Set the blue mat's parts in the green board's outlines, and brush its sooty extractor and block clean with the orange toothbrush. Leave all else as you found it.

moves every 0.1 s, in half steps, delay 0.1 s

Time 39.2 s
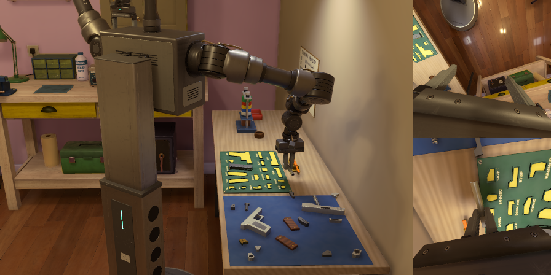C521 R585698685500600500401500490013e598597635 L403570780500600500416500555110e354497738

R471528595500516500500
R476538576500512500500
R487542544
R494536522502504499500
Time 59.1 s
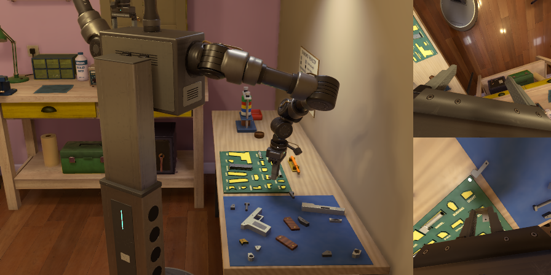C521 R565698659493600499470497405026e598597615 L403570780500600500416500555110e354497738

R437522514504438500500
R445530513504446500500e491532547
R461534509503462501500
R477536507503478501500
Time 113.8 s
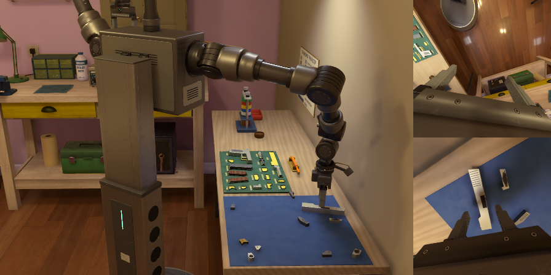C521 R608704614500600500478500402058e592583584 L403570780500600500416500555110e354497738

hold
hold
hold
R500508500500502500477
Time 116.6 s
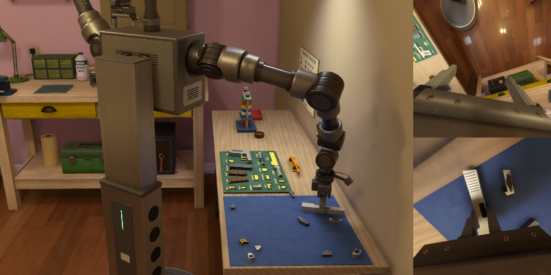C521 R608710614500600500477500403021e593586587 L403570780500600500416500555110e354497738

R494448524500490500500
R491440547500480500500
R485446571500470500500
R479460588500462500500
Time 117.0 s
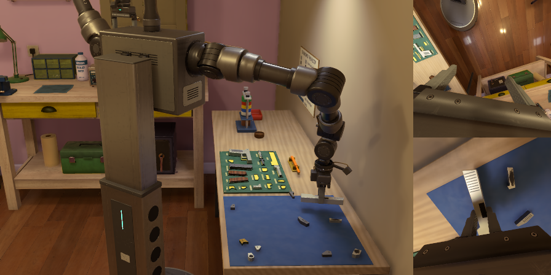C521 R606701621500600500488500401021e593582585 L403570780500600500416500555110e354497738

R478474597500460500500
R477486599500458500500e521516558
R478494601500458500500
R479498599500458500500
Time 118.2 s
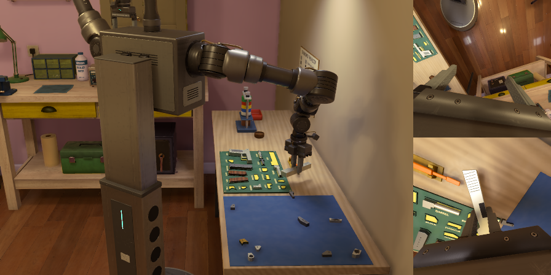C521 R593697677500600500566500425021e599593628 L403570780500600500416500555110e354498738

R479498599500458500500
R477498599500456500500
R476498598500458500500
R477498599502458499500
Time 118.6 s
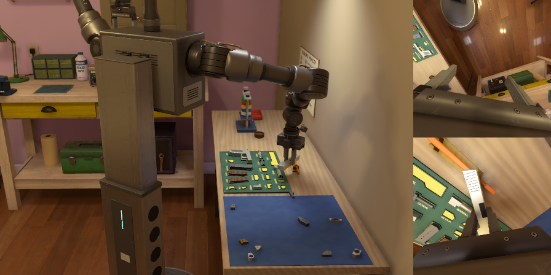C521 R589698696500600499584500446021e596595646 L403570780500600500416500555110e354497738

R477496599502458499500
R479498599500458500500
R478502597500458500500
R478506597500458500500
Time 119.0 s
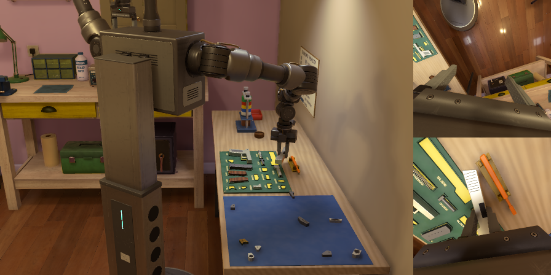C521 R585698715500600499596500471021e590596664 L403570780500600500416500555110e354497738

R477512595502458499500
R480520585502464499500
R482532574502470499500
R488538552500478500500
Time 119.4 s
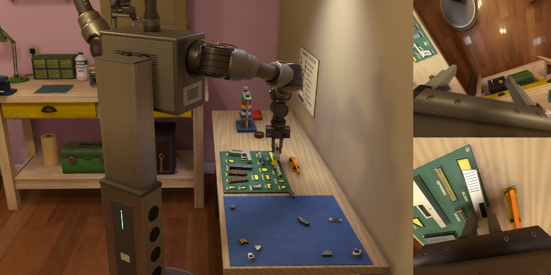C521 R580703733500600500600500497021e578598680 L403570780500600500416500555110e354497738

R494536528
R500526511500494500500
R500516500
hold
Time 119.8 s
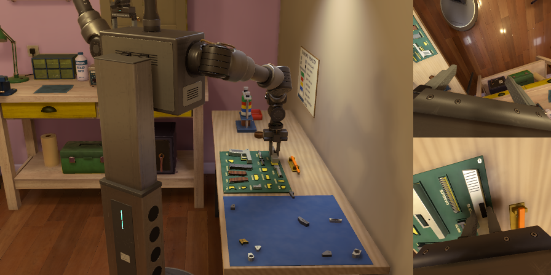C521 R580708735500600500600500502021e572603686 L403570780500600500416500555110e354498738

hold
hold
hold
R500500500
R502504499
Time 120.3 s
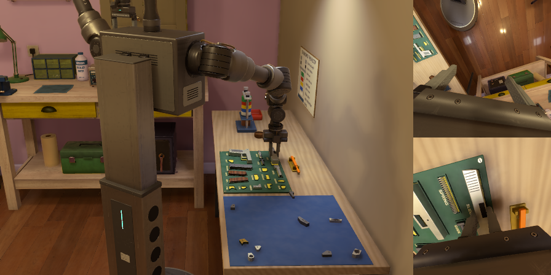C521 R580708735500600500600500502021e572603686 L403570780500600500416500555110e354498738

R502508499
R500508500
R498506501
R498506501
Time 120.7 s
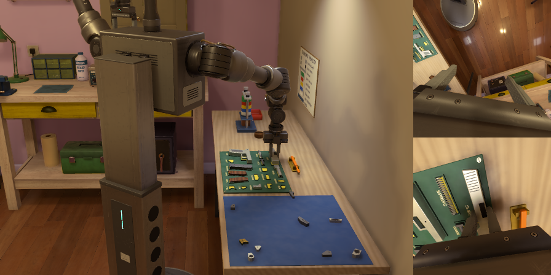C521 R580710735500600500600500502021e570604686 L403570780500600500416500555110e354498738

hold
hold
R499500498500502500510
R499500498500502500507
hold
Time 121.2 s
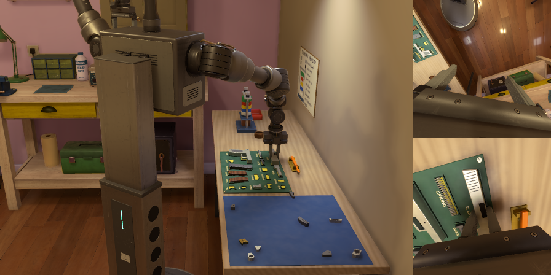C521 R580710735500600500600500501021e570604686 L403570780500600500416500555110e354498738

hold
hold
hold
hold
R502488499
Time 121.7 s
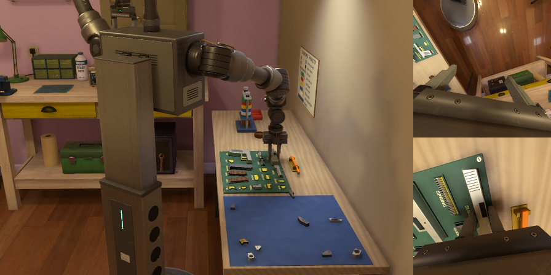C521 R580710735500600500600500501028e570604686 L403570780500600500416500555110e354498738

R503474497
R506456483500506500500
R510448460500514500500
R519448428500524500500
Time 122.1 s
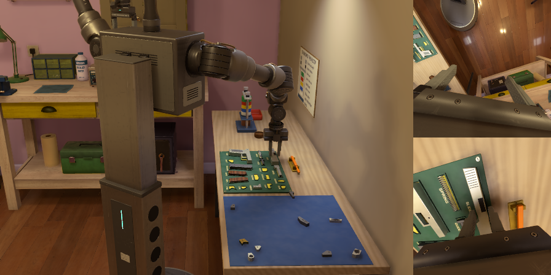C521 R581702730500600500600500495028e577599681 L403570780500600500416500555110e354498738

R525460400500534500500e580466397
R531476382500540500500
R530488376500542500500
R530496376501542502500
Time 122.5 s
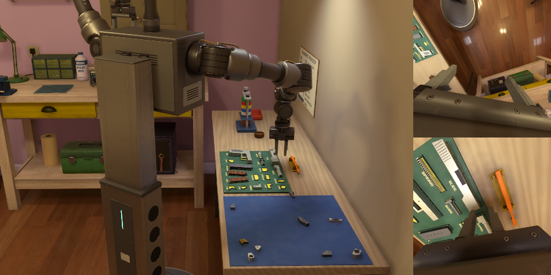C521 R587697709501600500595499470028e591595661 L403570780500600500416500555110e354498738

R529498377501542502500
R530500376498544501500
R531500378498542501500
R530500376498542501500
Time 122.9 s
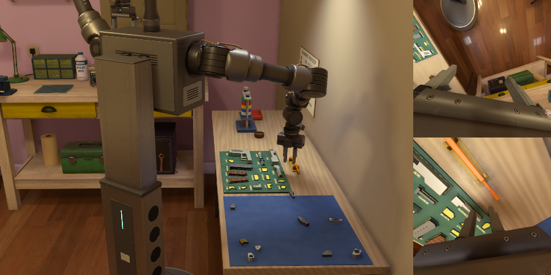C521 R592697689500600500585500448028e598594639 L403570780500600500416500555110e354498738

R532500375500542500500
R530500376500542500500
R530500376500542500500
R530500376500542500500
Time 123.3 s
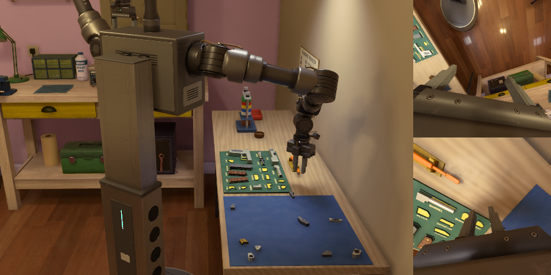C521 R598697665500600500567500426028e600591616 L403570780500600500416500555110e354498738

R530500376500542500500
R531500378500542500500
R531500378500542500500
R530500376500544500500
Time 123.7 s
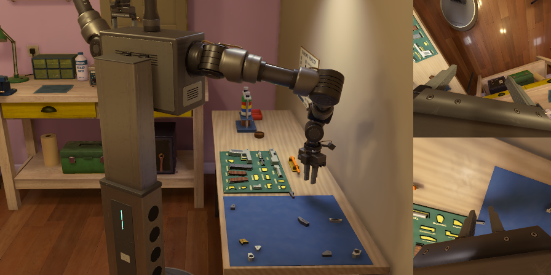C521 R604697642500600500545500410028e597586597 L403570780500600500416500555110e354498738

R532498375500544500500
R531500378500542500500
R531502378500542500500
R529508379500540500500
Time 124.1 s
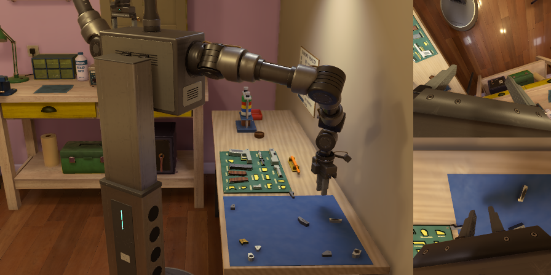C521 R611698616500600500514500401028e592580583 L403570780500600500416500555110e354498738

R529512383500540500500
R524522402499534498500
R520530421499528496500
R511536452501516497500
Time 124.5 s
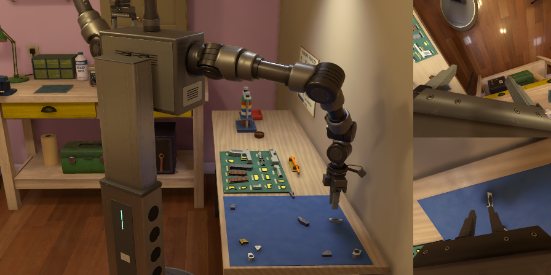C521 R616702598501600500493500400028e590578578 L403570780500600500416500555110e354498738

R508534476501508497500
R502524493
hold
hold
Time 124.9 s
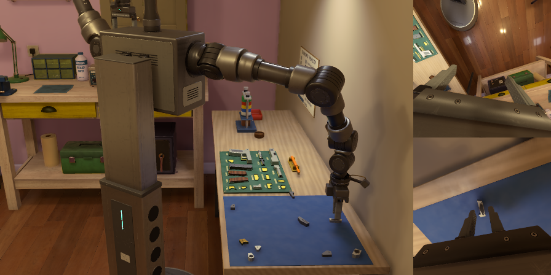C521 R617706596502600500491500400028e590581580 L403570780500600500416500555110e354498738

hold
R499508503500500500496
R501516504
R500524504
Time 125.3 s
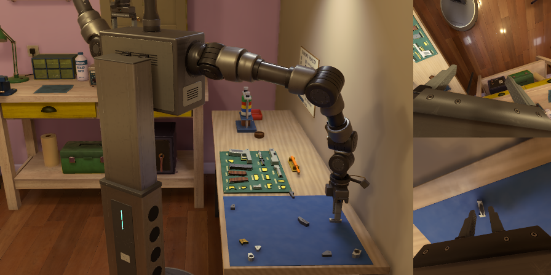C521 R616708596502600500491501400028e591582580 L403570780500600500416500555110e354498738

R500526500
R500520500
R500512500499498498500
hold
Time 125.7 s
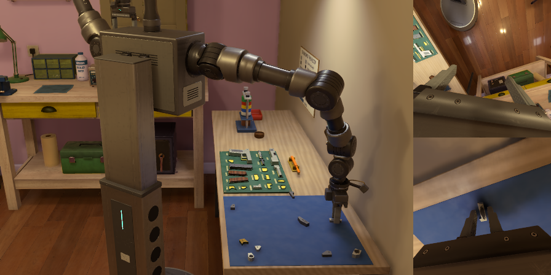C521 R617711597502600500491500400024e591585583 L403570780500600500416500555110e354498738

hold
hold
R500500500500500500476
hold
hold
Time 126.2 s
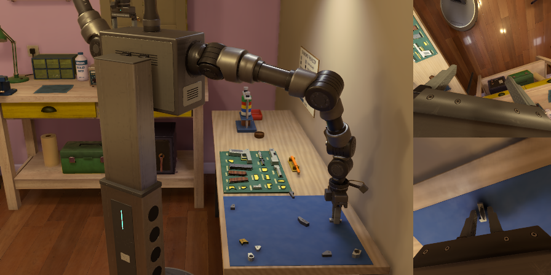C521 R616712596502600500492500400010e591585583 L403570780500600500416500555110e354498738

hold
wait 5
R500498500
R500496500
R500488500
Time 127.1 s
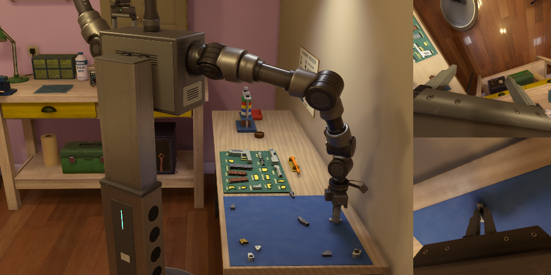C521 R616711597502600500492500400009e591585582 L403570780500600500416500555110e354498738

R499476503
R493456514501494504500
R482442531502484506500
R467442558501468504500
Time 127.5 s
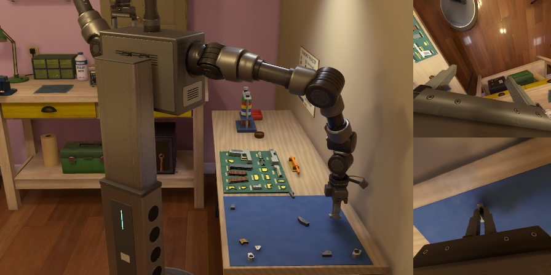C521 R615704599501600501496501400009e590580579 L403570780500600500416500555110e354497738

R453454583503456501500
R445470601503448501500
R441482607503444501500
R440492610500442500500e521520543
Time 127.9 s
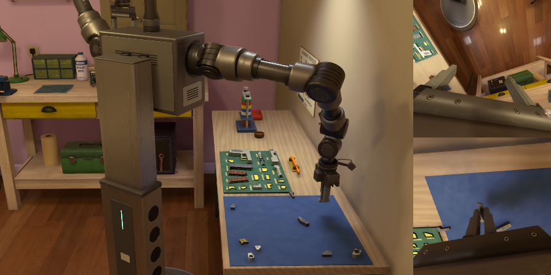C521 R606697616500600502527502404009e591579580 L403570780500600500416500555110e354497738

R440498608500442500500e524526555
R441500612499442498500e527530567
R440500608500442500500e524534572
R438500610500442500500e524536581
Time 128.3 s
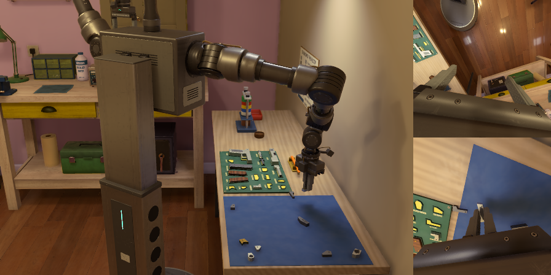C521 R594697636500600502561501421009e595584591 L403570780500600500416500555110e354497738

R440500610502442499500e522532588
R438500610502442499500
R440500608500442500500
R438502609499442498500
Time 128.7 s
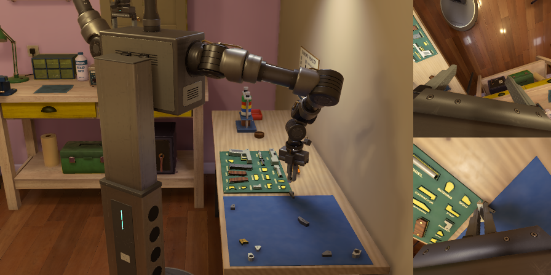C521 R582697657500600502586501449009e599590609 L403570780500600500416500555110e354497738

R440504608499442498500
R441510607499444498500
R445518601500448500500
R454528585502456499500
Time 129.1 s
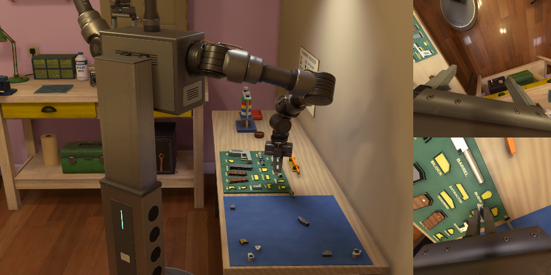C521 R570700679500600502599500488009e598597631 L403570780500600500416500555110e354497738

R465536563502466499500e482528578
R480540536500480500500
R490536517500490500500
R497524503
